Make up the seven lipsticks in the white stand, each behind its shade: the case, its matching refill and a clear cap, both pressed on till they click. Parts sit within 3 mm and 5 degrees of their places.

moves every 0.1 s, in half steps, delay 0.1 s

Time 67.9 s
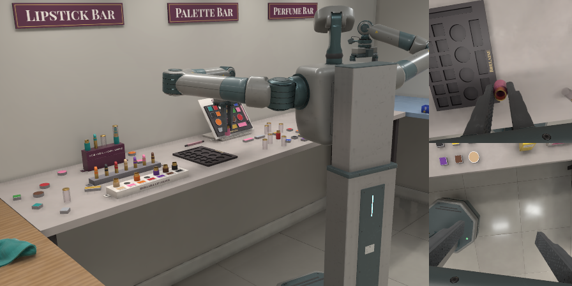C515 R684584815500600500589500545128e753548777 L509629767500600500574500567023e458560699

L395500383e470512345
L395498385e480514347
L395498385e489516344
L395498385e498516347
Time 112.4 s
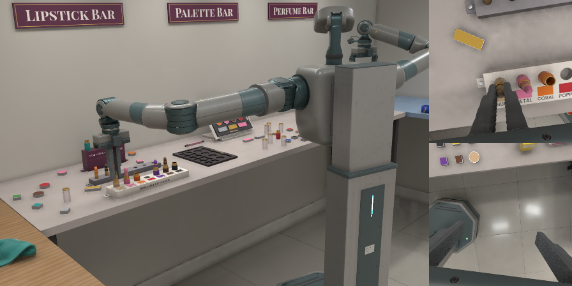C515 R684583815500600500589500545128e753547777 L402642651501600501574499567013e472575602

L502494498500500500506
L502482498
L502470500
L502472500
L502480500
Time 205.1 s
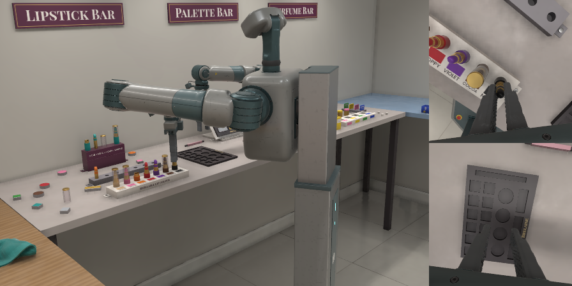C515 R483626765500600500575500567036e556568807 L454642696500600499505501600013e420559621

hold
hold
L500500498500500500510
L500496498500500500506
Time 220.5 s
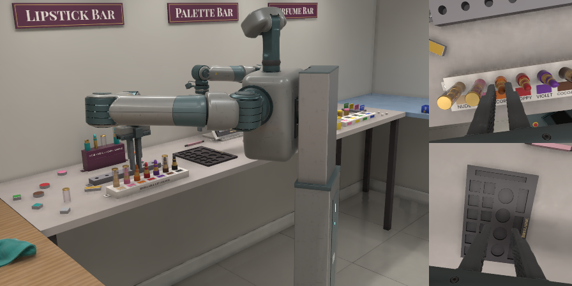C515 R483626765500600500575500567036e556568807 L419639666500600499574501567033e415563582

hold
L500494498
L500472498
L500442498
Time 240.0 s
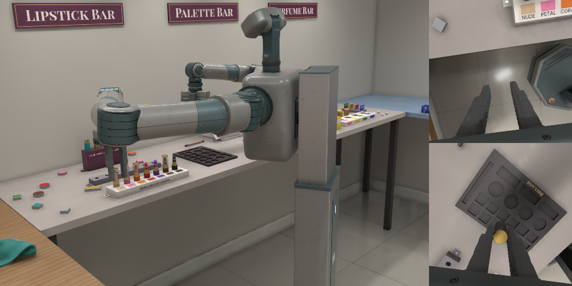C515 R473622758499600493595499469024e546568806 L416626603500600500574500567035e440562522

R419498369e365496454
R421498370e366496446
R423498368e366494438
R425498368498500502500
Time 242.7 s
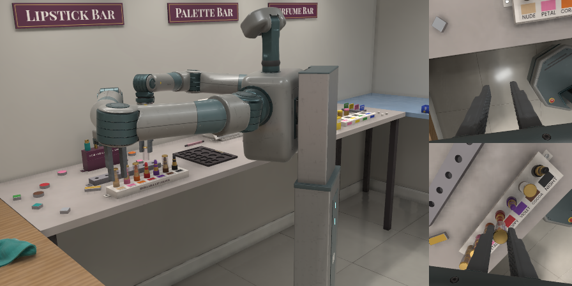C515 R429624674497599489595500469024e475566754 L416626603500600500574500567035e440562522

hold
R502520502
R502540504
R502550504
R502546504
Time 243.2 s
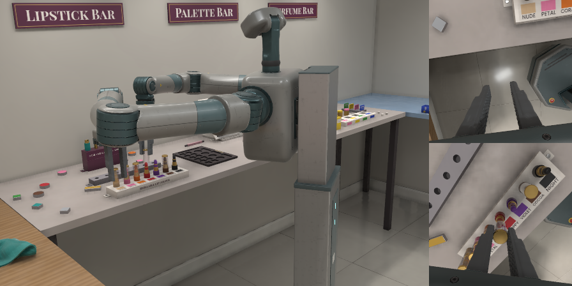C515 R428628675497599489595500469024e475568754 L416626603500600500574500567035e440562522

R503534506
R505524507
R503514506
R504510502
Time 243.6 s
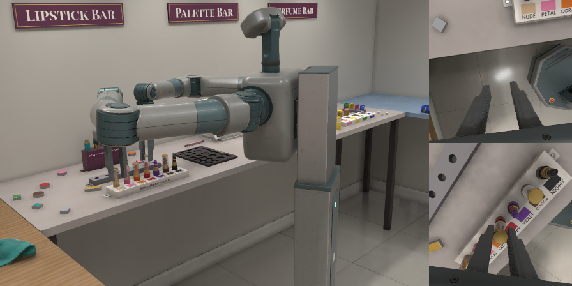C515 R428634675497599489595500469024e476571755 L416626603500600500574500567035e440562522

R502506496
R501502492
R499500490
R499500492
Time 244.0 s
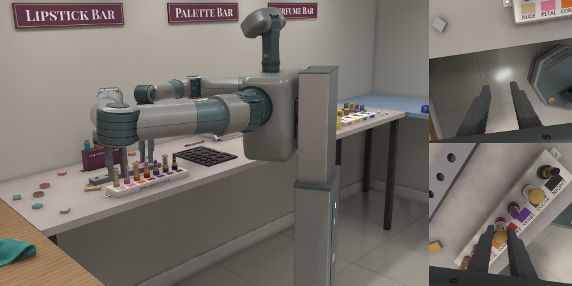C515 R428635675497599489595500469024e476572755 L416626603500600500574500567035e440562522

R500502496502500500500
R502504500504500498500
R502504500512500497500
R502506500519500494500
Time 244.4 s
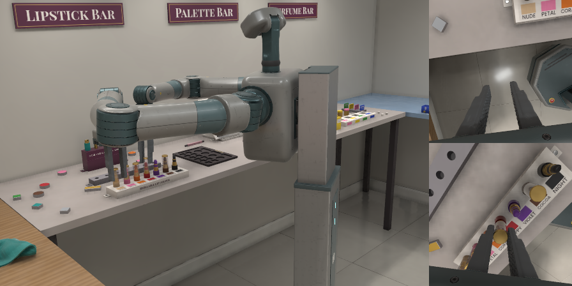C515 R428636674497599490595500469024e475572753 L416626603500600500574500567035e440562522

R502510498519500494500
R502512498515500496500
hold
hold
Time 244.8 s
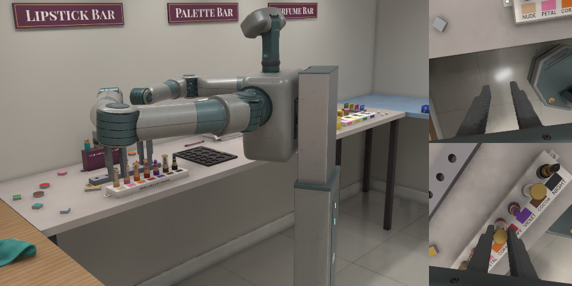C515 R428638674500600499595500469024e472571748 L416626603500600500574500567035e440562522

hold
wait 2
R504508502
R504514502
R504520502
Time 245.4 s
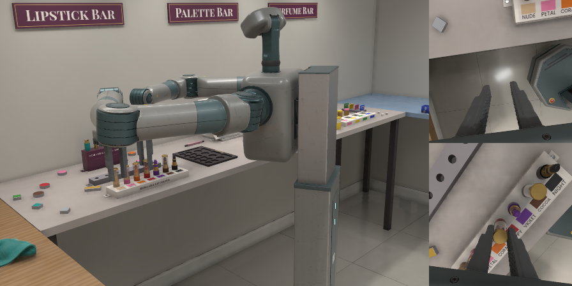C515 R428638674500600500595500469024e471571747 L416626603500600500574500567035e440562522

R504526502
hold
hold
R504514502
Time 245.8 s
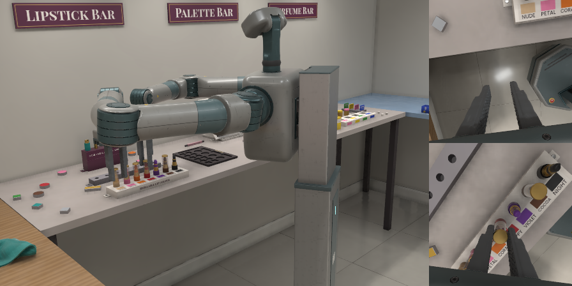C515 R428638674499600500595501469024e471571747 L416626603500600500574500567035e440562522

R504504502
R504502502
hold
hold
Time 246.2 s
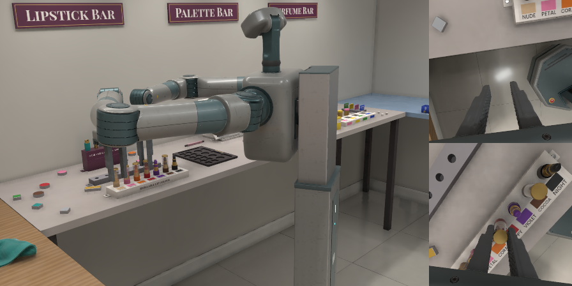C515 R428638674500600500595500469024e471571747 L416627603500600500574500567035e440562522

R504500502500500500512
hold
hold
R502498500
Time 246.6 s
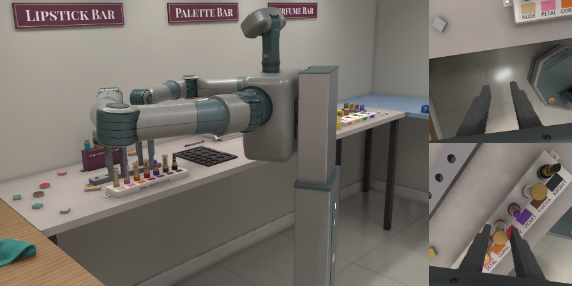C515 R428639674500600500595500469036e472571747 L416626603500600500574500567035e440562522

R502494500
R502470500
R505444507
R520426533500502500500
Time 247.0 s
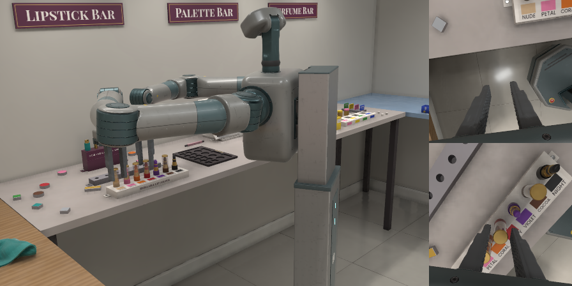C515 R428637674500600500595500469036e471571747 L416626603500600500574500567035e440562522

R539426565
R555442599500504500500
R565462617500504500500
R571480627
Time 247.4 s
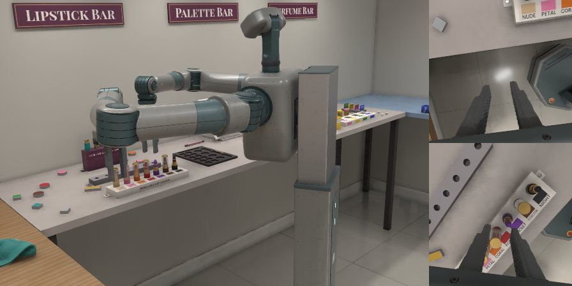C515 R433626684499600500595500468036e476564755 L416626603500600500574500567035e440562522

R575490628500504498500
R577496628500504498500e594502606
R580498626500504498500e602498603
R580498626500504500500
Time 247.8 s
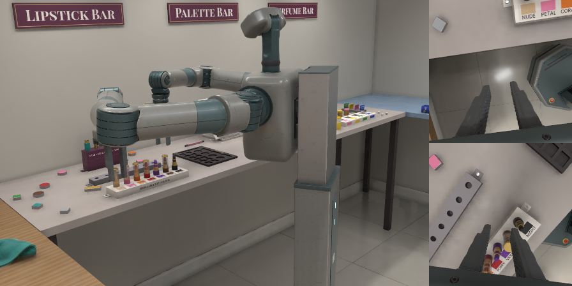C515 R444624704500600500594500466036e489564773 L416626603500600500574500567035e440562521

R582498627500504500500
R583498627500504498500
R584498625500506498500
R586500623
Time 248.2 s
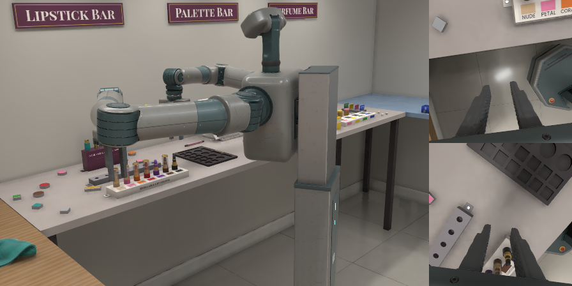C515 R456624724499600500593500464036e507564789 L416626603500600500574500567035e440562521

R586500623
R588500621502504498500e636502557
R590498622502504498500
R590498620502506500500
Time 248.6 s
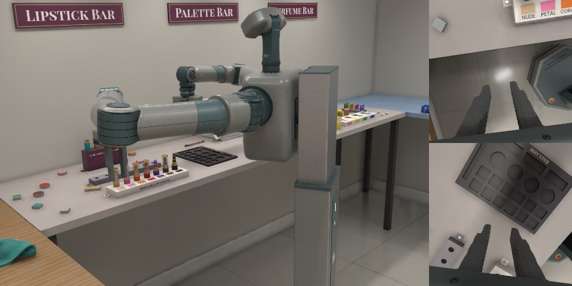C515 R469625744500600500592500462036e529566800 L416626603500600500574500567035e440562521

R593498618
R593500618500504500500
R595498616500504498500
R595498616500504498500
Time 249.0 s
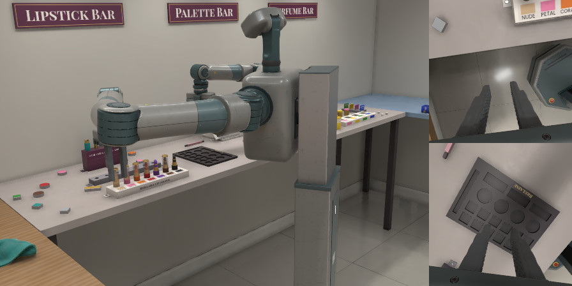C515 R483625763499600500591500459036e553567807 L416626603500600500574500567035e440562521

R595498614502506498500
R597500612
R600498611502504500500
R602498611500504500500
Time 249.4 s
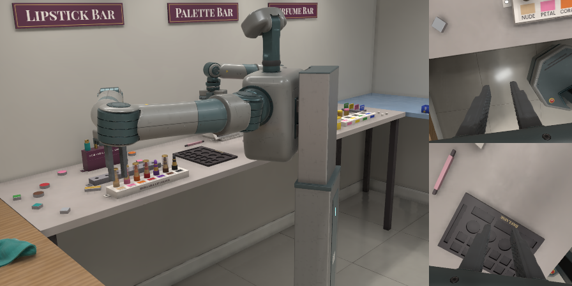C515 R498625781500600500590500457036e575568808 L416626603500600500574500567035e440562521

R602498609500504500500
R602498609500504500500
R604498607502504500500
R604498605502506500500
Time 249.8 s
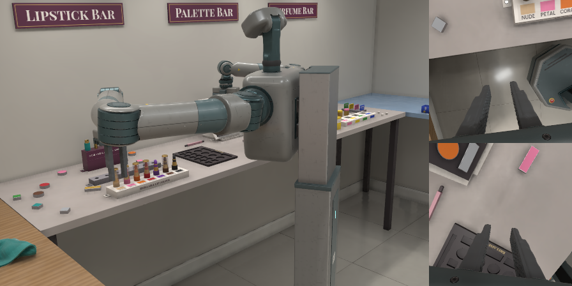C515 R513625799500600499589500455036e595569804 L416626603500600500574500567035e440562522

R606498603
R606498603502504498500e576504469
R609498602502504498500e568506468 Le498504500
R609498602502504498500e560506471
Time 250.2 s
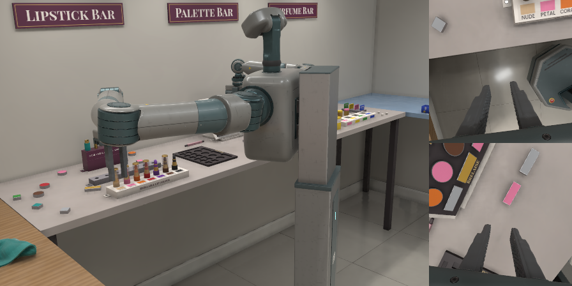C515 R529625816499600500588500453036e611569799 L416626603500600500574500567035e440562522

R611498600502506500500e556504472
R611498598e547504473
R613498596500504498500e541504477
R614498594500504498500e533502480
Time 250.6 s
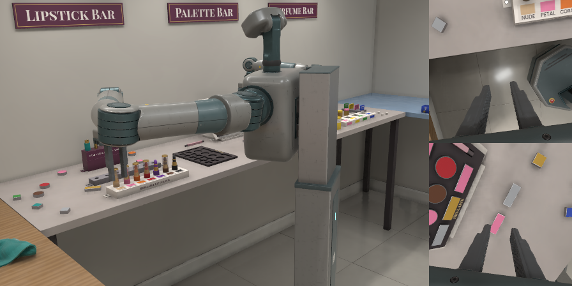C515 R546624832499600500587500451036e621570794 L416626603500600500574500567035e440562522

R616498594502504498500e528502483
R616498592502504500500
R616498592502504500500
R616502590502506500500
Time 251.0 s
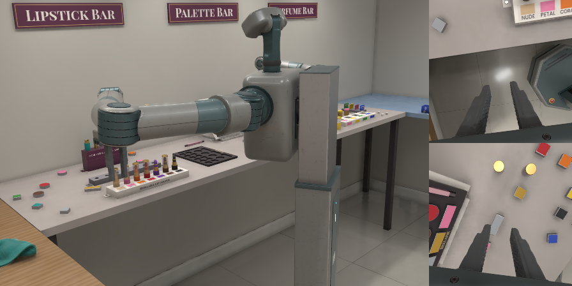C515 R564625848499600499586500449036e626570791 L416626603500600500574500567035e440562522

R614510588
R607526579502504498500e498502504
R594540570502504498500e493506505 Le500492500
R569550549
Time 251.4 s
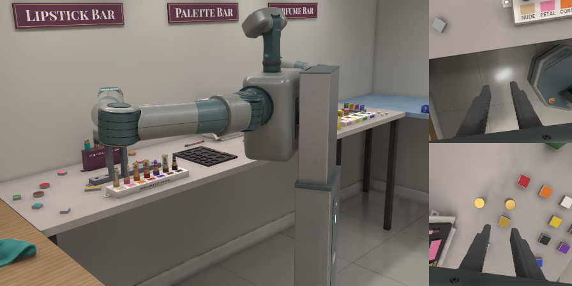C515 R582627862499600499585500447036e627569791 L416626603500600500574500567035e440562522

R543550529
R520536515502502498500
R509520505
hold
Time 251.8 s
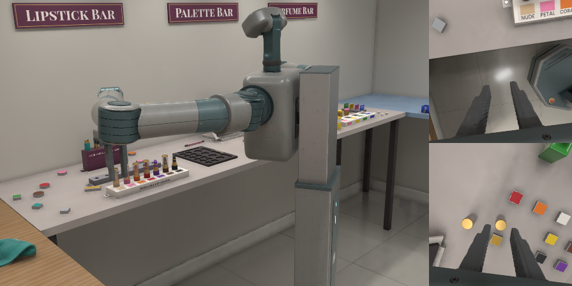C515 R589635867500600499584500446036e626570791 L416626603500600500574500567035e440561522

hold
hold
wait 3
R498496496
R497494494
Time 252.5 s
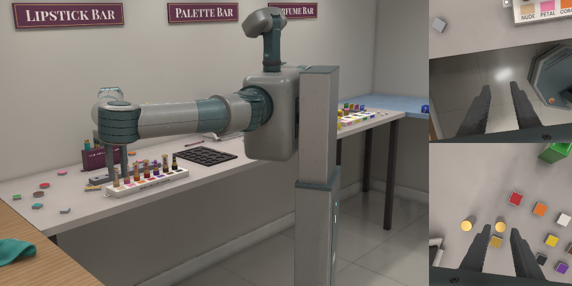C515 R589635867500600500584500446036e626570791 L416626603500600500574500567035e440561522

hold
hold
hold
hold
R502518498
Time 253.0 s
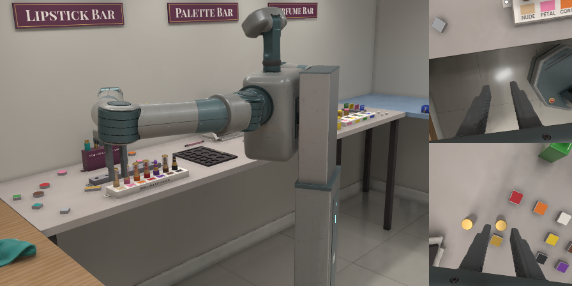C515 R588635867500600500584500446036e626570791 L416626603500600500574500567035e440561522

R502540498
R502560496
R502568496
R502560496
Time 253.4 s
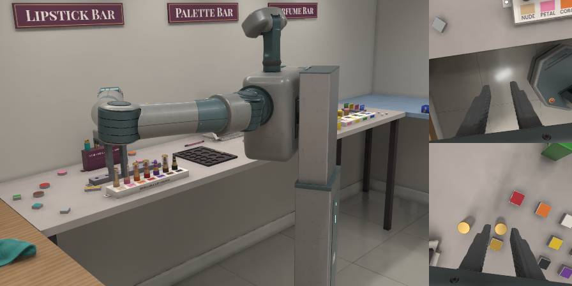C515 R588642867500600500584500446036e626570791 L416626603500600500574500567035e440561522

R502546498
R500526498
hold
hold
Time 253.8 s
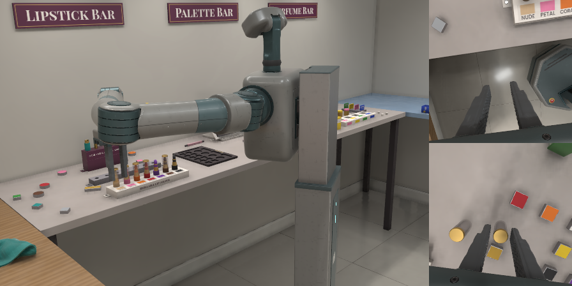C515 R588649867500600500584500446036e626571791 L416626603500600500574500567035e440561522

hold
hold
R502498496500500500464
hold
hold
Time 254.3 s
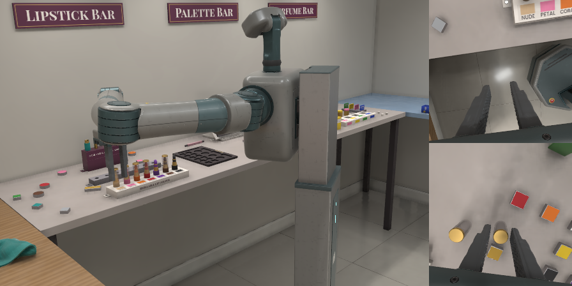C515 R588649867500600500584500446024e626571791 L416626603500600500574500567035e440561522

hold
R500482498
R500456498e500504498
R493422493500498500500e504502497
R484390486
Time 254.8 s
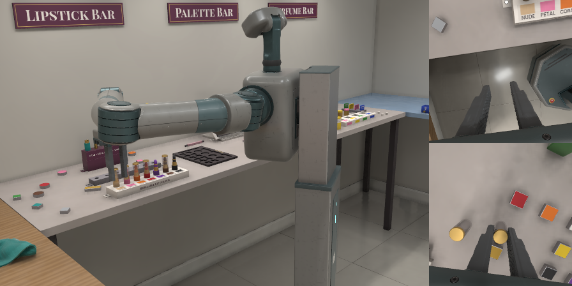C515 R589648867500600500584500446024e626571791 L416626603500600500574500567035e440561522

R465378472500496502500
R443384453498496502500
R421408436498494502500
R401436420e493498505
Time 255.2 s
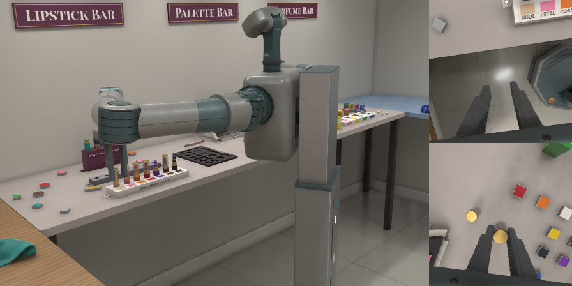C515 R584631863499600500585501447024e627570790 L416626603500600500574500567035e440561522

R390462410496494502500e491502507
R387482404e487504510
R385492402496494502500e480504514
R385496398
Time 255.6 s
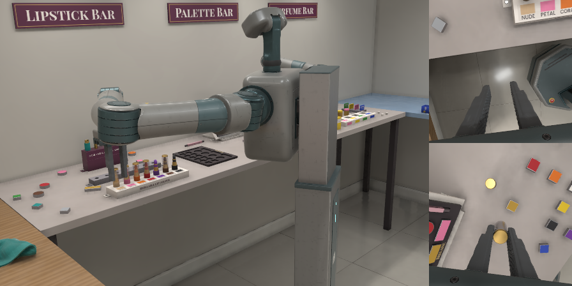C515 R568623851499600499586500449024e626570791 L416626603500600500574500567035e440561522

R386498396496494502500
R388498394
R388498392496496503500
R390498390496496503500
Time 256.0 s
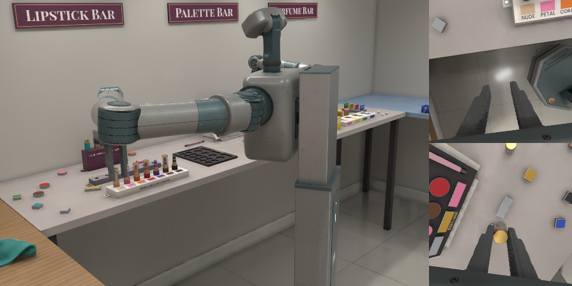C515 R550622835499600498588500452024e622570793 L416626603500600500574500567035e440561522

R393500388496494503500
R395500389
R395498387496494502500
R397498385
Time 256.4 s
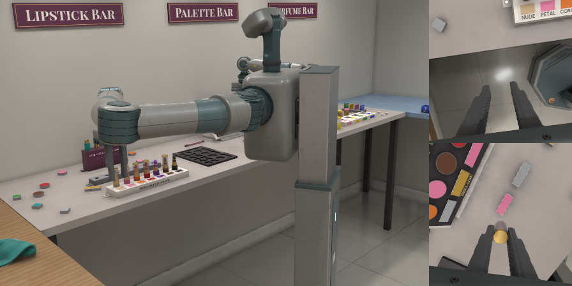C515 R533622818498600497589500454024e615569797 L416626603500600500574500567035e440561522

R399498383496494502500
R403498384
R405498382498494502500e404496529
R408498380498494502500e396492528
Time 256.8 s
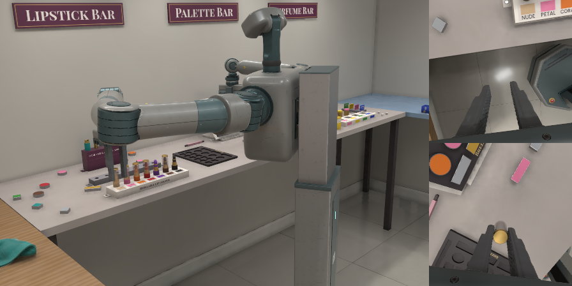C515 R517622800498600495590500457024e602569803 L416626603500600500574500567035e440561522

R408498378e386490525
R410498378496496502500e381494522
R410498376496496502500e373490517
R412498375496494503500
